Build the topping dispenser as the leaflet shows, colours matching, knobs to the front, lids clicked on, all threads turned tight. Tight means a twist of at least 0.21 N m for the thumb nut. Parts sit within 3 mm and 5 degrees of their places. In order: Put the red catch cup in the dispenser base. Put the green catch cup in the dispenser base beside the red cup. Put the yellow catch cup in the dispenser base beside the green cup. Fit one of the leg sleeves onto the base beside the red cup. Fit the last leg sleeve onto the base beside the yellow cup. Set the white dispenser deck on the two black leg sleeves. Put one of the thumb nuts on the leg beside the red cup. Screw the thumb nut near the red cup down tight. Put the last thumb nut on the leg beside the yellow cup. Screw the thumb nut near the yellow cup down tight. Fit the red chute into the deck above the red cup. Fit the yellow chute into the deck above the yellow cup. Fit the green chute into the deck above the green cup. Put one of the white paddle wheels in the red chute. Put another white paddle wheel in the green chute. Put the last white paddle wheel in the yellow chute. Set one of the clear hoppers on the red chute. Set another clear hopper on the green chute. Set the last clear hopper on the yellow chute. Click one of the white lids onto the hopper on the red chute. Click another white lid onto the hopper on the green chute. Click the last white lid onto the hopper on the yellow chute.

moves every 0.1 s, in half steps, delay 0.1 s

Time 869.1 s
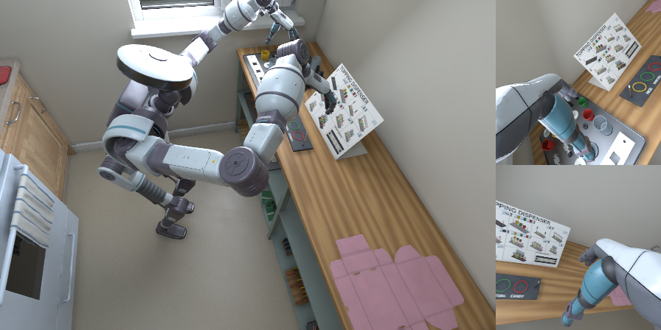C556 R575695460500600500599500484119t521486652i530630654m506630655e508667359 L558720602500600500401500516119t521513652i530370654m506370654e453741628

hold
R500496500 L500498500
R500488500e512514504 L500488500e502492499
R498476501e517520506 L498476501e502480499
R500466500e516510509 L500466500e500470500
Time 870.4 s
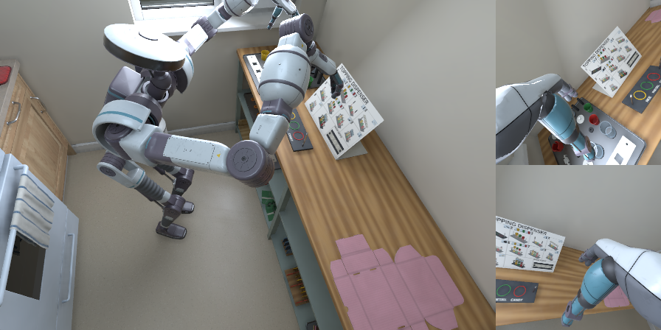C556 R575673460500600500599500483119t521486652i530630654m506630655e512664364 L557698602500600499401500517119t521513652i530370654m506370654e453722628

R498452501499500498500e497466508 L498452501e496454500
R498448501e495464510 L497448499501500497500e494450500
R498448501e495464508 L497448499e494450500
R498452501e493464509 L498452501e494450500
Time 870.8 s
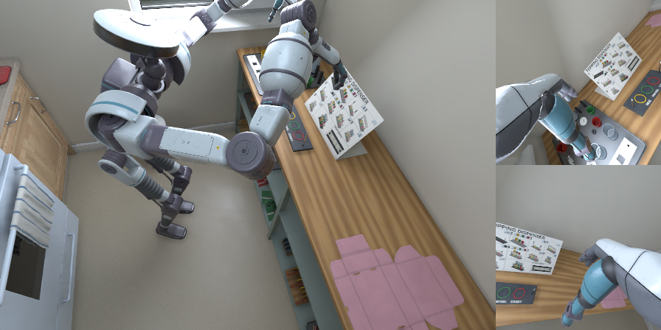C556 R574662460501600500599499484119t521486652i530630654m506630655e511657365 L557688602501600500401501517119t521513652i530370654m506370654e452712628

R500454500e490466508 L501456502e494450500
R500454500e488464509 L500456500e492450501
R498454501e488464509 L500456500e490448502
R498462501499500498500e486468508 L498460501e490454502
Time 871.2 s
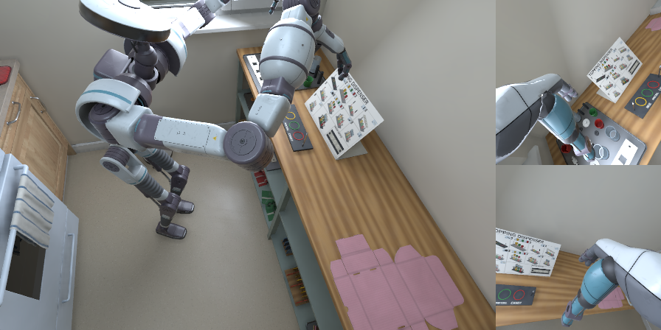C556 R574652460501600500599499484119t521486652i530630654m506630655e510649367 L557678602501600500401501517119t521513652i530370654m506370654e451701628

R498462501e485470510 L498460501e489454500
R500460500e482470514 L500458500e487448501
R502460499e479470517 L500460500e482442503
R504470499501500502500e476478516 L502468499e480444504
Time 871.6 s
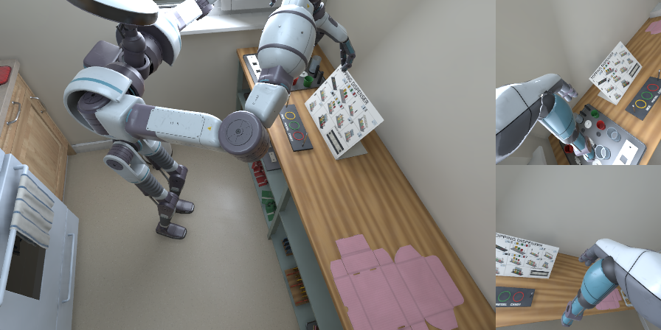C556 R574643460502600500599498484119t521486652i530630654m506630655e506642370 L557669602501600500401501517119t521513652i530370654m506370654e448689628

R504482499e476486516 L502480499e482452503
R506498500501500502500e487506516 L504494500499500503500e487468501
R508512499501500502500e499522515 L506506500
R508514499e507522508 L506508500501500502500
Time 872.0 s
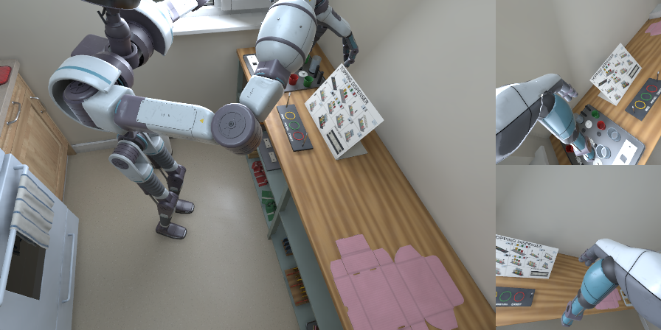C556 R574640460500600501599500484119t521486652i530630654m506630655e502639373 L557665602500600499401500517119t521513652i530370654m506370654e444679629

hold
R498490501
hold
hold
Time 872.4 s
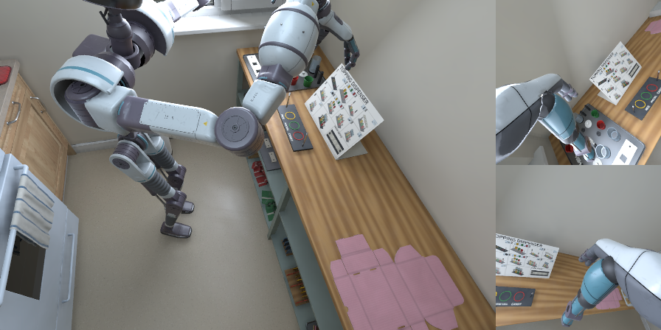C556 R576642460500600501599500484119t521486652i530630654m506630655e503642374 L558666602499600500401499517119t521513652i530370654m506370654e445678629

L498498501 B505500507
B516499520
B529499535
B541499548
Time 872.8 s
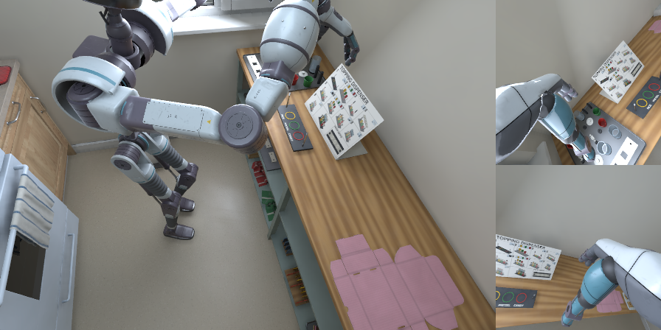C556 R578641466501600501599500487119t521486652i530630654m506630655e507642376 L555665607500600500401500513119t521513652i530370654m506370654e443678630

R513506501499500503500 B550500560
R510502503 B556500568
B560500573
B561500574
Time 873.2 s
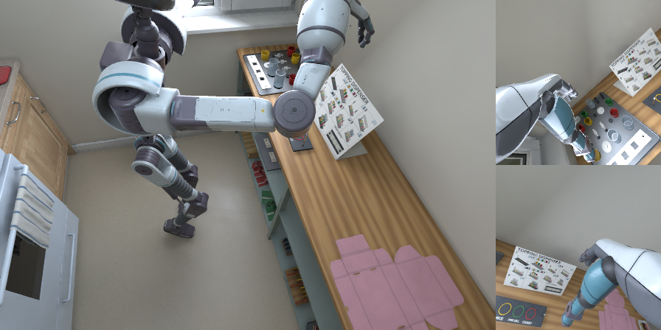C556 R598642496499600500600501506119t521486652i530630654m506630655e540642393 L550666631499600500400499495119t521513652i530370654m506370654e435679632

B559500572
B554500567
B547500558
B538500547
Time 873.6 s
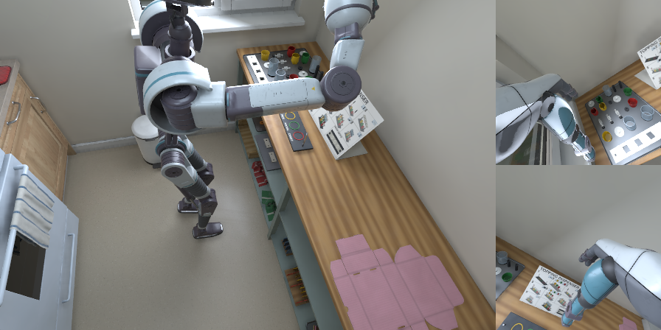C556 R612642534499600500597501526119t521486652i530630654m506630655e577642422 L537666656500600499403499474119t521514652i530370654m506370654e423679634

B527500533
B514500518
hold
hold
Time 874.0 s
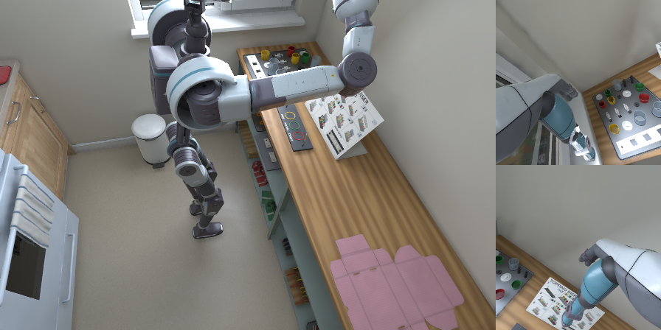C556 R615642551499600499594501534119t521486652i530630654m506630655e593642440 L530667667499600499406499466119t521513652i530370654m506370654e418679634

hold
hold
hold
hold
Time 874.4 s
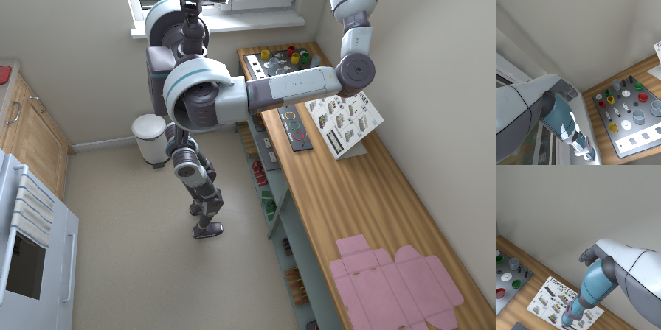C556 R613641549500600500594500534119t521486652i530630654m506630655e592642439 L529666665500600500406500466119t521513652i530370654m506370654e417678634

hold
hold
hold
hold
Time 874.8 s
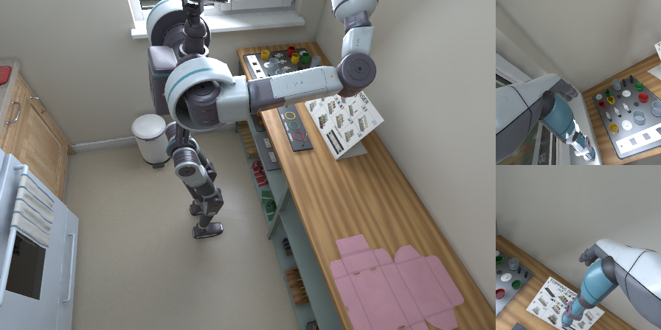C556 R614641550499600500594501534119t521486652i530630654m506630655e593642440 L529666665500600500406499466119t521513652i530370654m506370654e417678634

R507502484500494500500e503490473 L512506491500504500500t500499500i500501500m500502500
R517510467500488500500e506486444 L524518480500510500500t500495501i500505501m500505500
R527528442500480500500e512512416 L536540465500518500500t500492501i500508501m500508500
R532550423500474500500e516546402 L546564452500522500500t500490501i500510501m500510500
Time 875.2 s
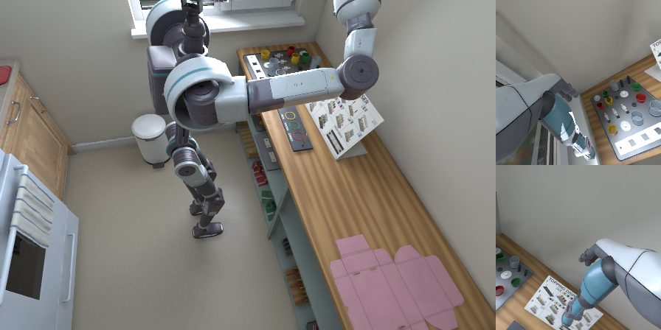C556 R616643546500600500592500540119t521486652i530630654m506630655e593640434 L532669663500600500404500471116t522510653i530374654m506373654e418679634

R538564415501470502500e513566394 L551580448500524500500t500490500i500510500m500511500
R538562415501468502500e504564393 L550578451500526500500t500489500i500510500m500511500
R535564418500468500500e496562396 L548580451500526500500t500489500i500510500m500511500
R534566420500470500500e491560400 L548582453500526500500t500489500i500510500m500511500
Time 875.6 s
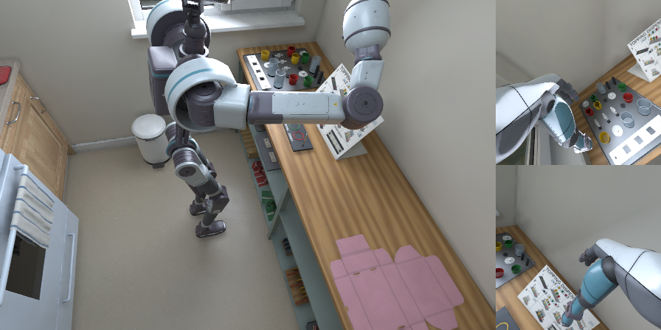C556 R624656528500600500581500559119t521486652i530630654m506630655e595652413 L543685652499600500401499489089t522497653i530388655m506387654e423689632

R534566420501470502500e488570413 L548582453500526500500t500495500i500509500m500505500
R535564418501470502500e483570418 L548580453500524500500t500496500i500503500m500505500
R537566417500470500500 L550582451498524501500t500501500i500499500m500501500
R537566417498470501500 L550582451498526501500t500489500i500506500m500504500
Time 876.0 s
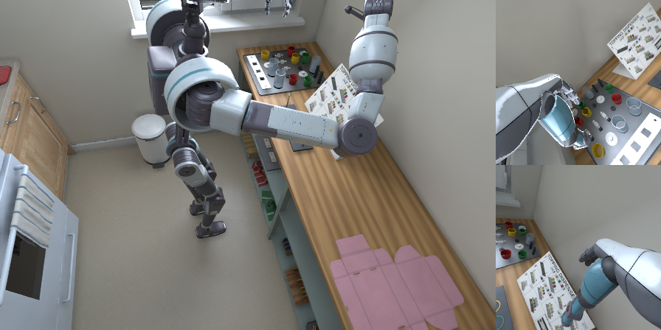C556 R631670511500600500565500576119t521486652i530630654m506630655e593666393 L553702642499600500400499508073t522489653i530396655m506395654e429699630

R535564418498470501500 L548580451500526500500t500499500i500501500m500501500
R534566420501470502500 L548580453499524498500t500496500i500502500m500502500
R534568420501470502500 L548582453499524498500t500502500i500498500
R533566425500472500500 L548582451500526500500
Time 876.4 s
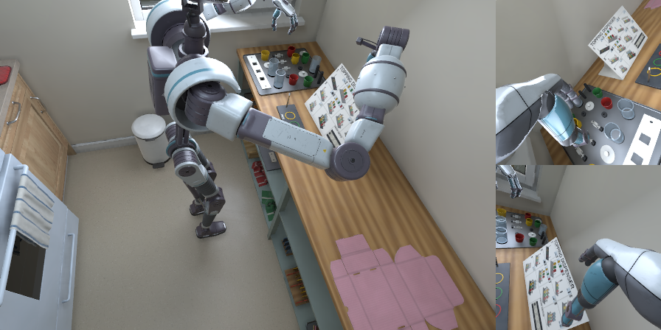C556 R638684494500600500547500588119t521486652i530630654m506630655e587676377 L564720632500600500404500526067t522485653i530398655m506397655e437709626

R524556446500480500500 L548582451500526500500
R515544466498488501500 L550582451500526500500
R506524487498494501500 L548582453500524500500
L547582454500524500500
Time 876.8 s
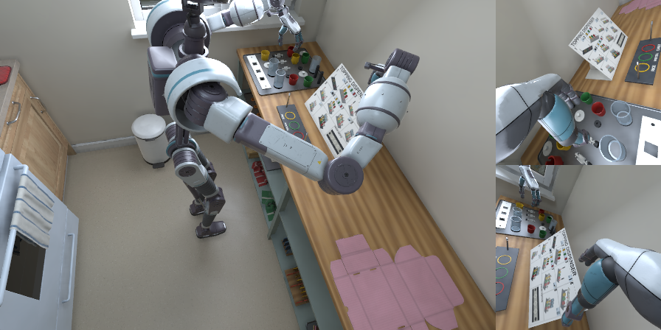C556 R643695483500600500534500594119t521486652i530630654m506630655e583682368 L574737621499600500411500545068t522486653i530398655m506398655e446718622

R499500503500500500500 L545582455500526500500
L545584457500526500500
L541588461500524500500
L534588465501524497500
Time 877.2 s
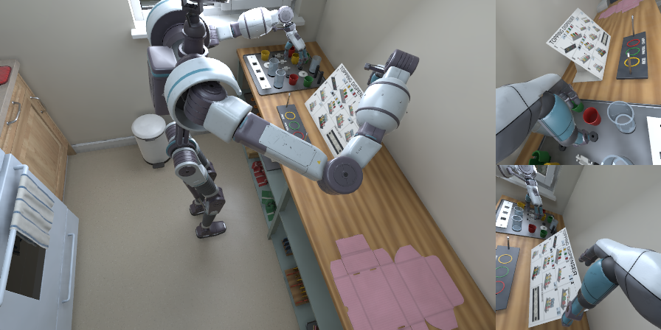C556 R642695483500600500534500594119t521486652i530630654m506630655e582682368 L584755611499600500421500561068t522486653i530398655m506398655e457726615

L522572479501518497500
L511552489500510500500
L503526497500504500500
hold
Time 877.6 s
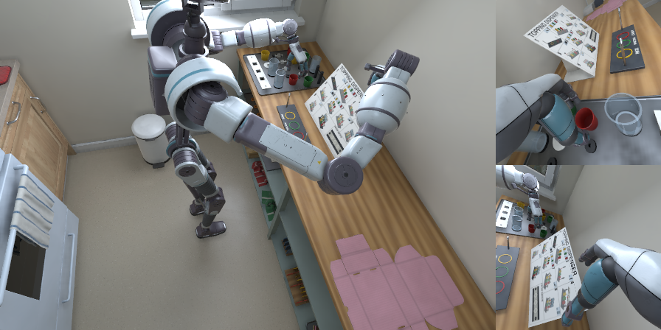C556 R643695483500600500534500594119t521486652i530630654m506630655e582682368 L588769607500600500428500569068t522486653i530398655m506398655e463731610

hold
hold
L499508496
L498520494
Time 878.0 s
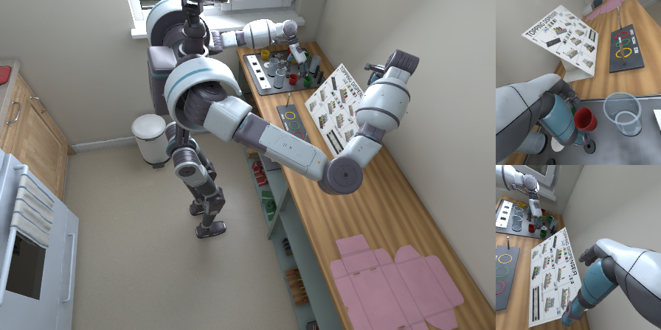C556 R642695483500600500534500594119t521486652i530630654m506630655e582682368 L588769607500600500428500570068t522486653i530398655m506398655e463731610

L497532493
L500534496
L501532497
L500526500
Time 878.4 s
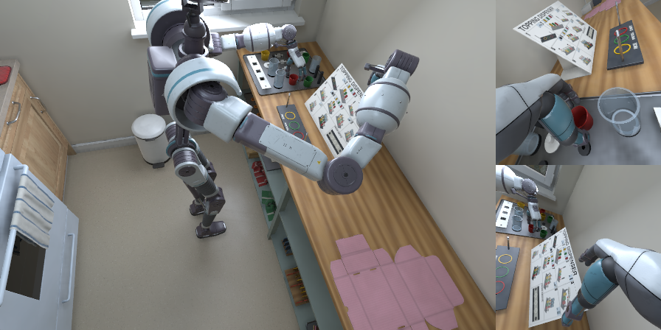C556 R642695483500600500534500594119t521486652i530630654m506630655e582682368 L588776606500600500428500570068t522486653i530398655m506398655e463733609

L498516501
L500504500
hold
Lt500498500i500501500m500502500
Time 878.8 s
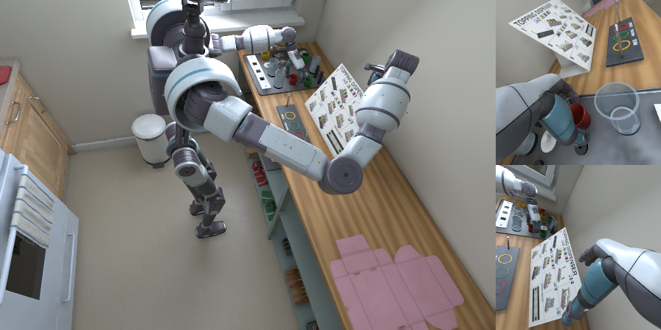C556 R642695483500600500534500594119t521486652i530630654m506630655e582682368 L588778606500600500428500570068t522486653i530398655m506398655e462734608

Lt500495500i500504500m500505500
Lm500505500
Lt500496500i500505500m500505500
Lt500496500i500505500m500505500
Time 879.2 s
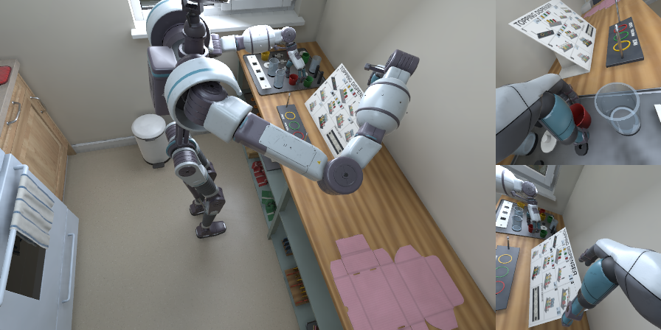C556 R642695483500600500534500594119t521486652i530630654m506630655e582682368 L588778606500600500428500570059t522482653i530401655m506402655e462734608

Li500506500m500505500
Lt499496500i500506500m500505500
Lt499496500i500506500m500505500
Lt500496500i500506500m500505500
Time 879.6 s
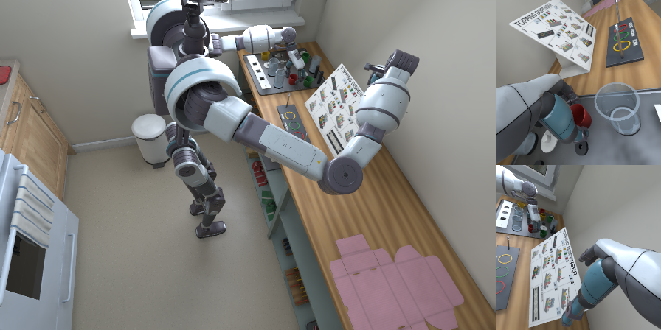C556 R642695483500600500534500594119t521486652i530630654m506630655e582682368 L588778606500600500428500570049t521478653i530408655m506408655e462734608

Lt500501500i500507500m499500500
Lt500497499i500503499m500501499
Lt501491499i500504499m500502499
Lt501485498i500506498m500504499
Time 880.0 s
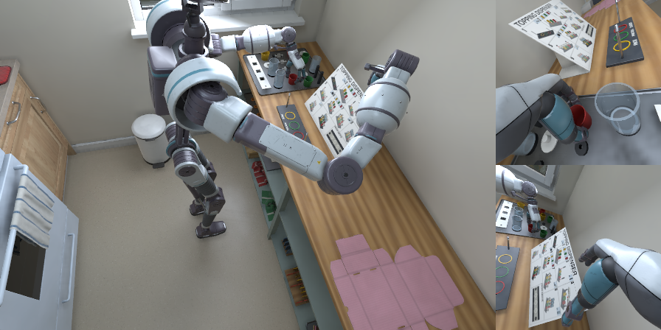C556 R642695483500600500534500594119t521486652i530630654m506630655e582682368 L588778606500600500428500570047t521478653i530412655m506410654e462734608

hold
L500498500t501487498i500508498m500505499
L499482498
L500462496
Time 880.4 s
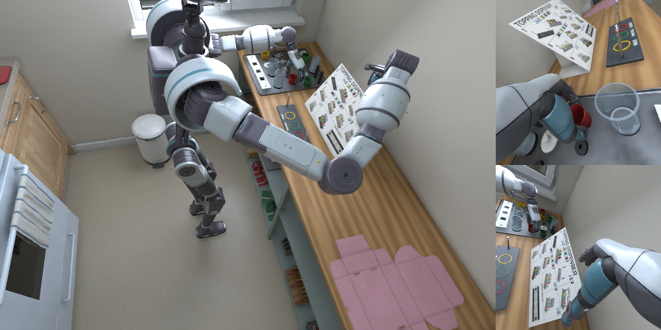C556 R642695483500600500534500594119t521486652i530630654m506630655e582682368 L588778606500600500428500570045t521476653i530412654m505411654e462734608

L500434483500498500500
L498418467500496500500
L499420442500496500500
L499434419500496500500
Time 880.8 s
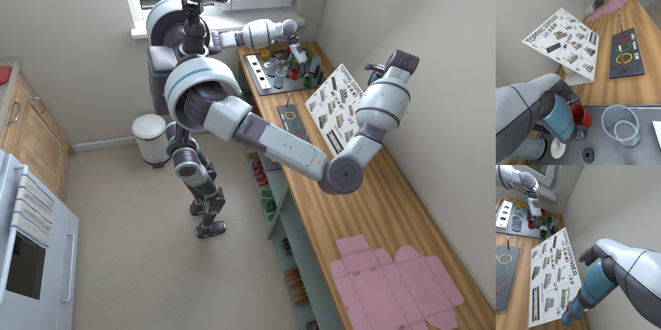C556 R642695483500600500534500594119t521486652i530630654m506630655e582682368 L588764601500600500427500568045t521476653i530412654m505411654e462732610

L499452404498496501500
L500464399498496501500
L498474396498496501500
L497482394500494500500e514526475
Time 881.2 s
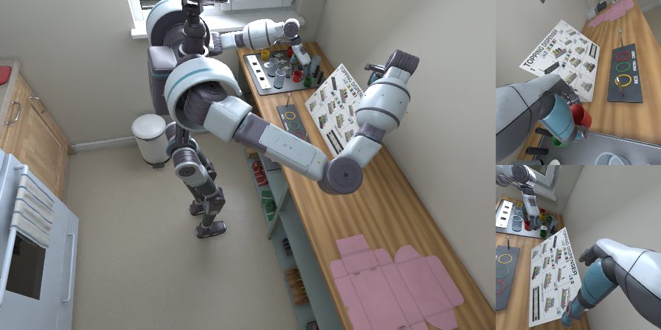C556 R642695483500600500534500594119t521486652i530630654m506630655e582682368 L587754580500600500425500566045t521476653i530412654m505411654e463732609

L497490392
L498494389497496499500
L499494391497496499500
L497498392498496501500
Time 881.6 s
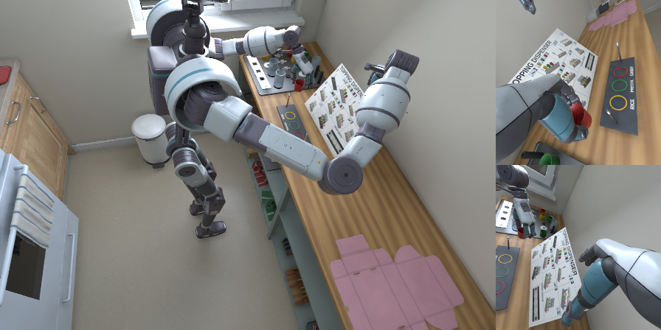C556 R642695483500600500534500594119t521486652i530630654m506630655e582682368 L587751557500600500422500563045t521476653i530412654m505411654e467738604

L497496392498496501500
L497496392498496501500
L497498392500496500500
L499502391500496500500e535532446
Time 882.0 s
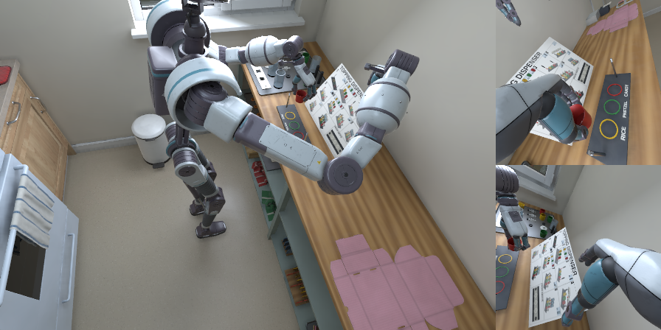C556 R642695483500600500534500594119t521486652i530630654m506630655e582682368 L586751534499600500420500560045t521476653i530412654m505411654e473743596

L499508391499496498500
L497516392499496498500
L496530396500496500500
L497542403498496501500
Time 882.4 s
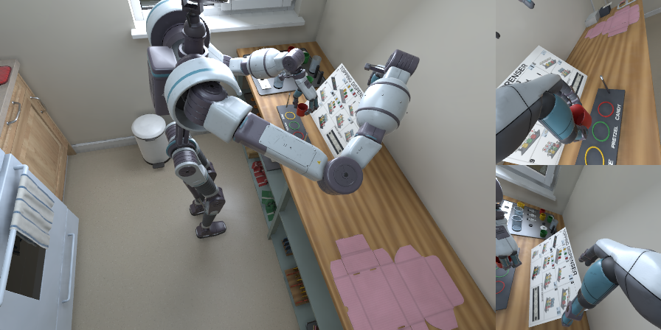C556 R642695483500600500534500594119t521486652i530630654m506630655e582682368 L586753511500600500418500558045t521476653i530412654m505411654e480750584

L498560417498496501500
L497574437499496498500
L497570465499496498500
L499552486
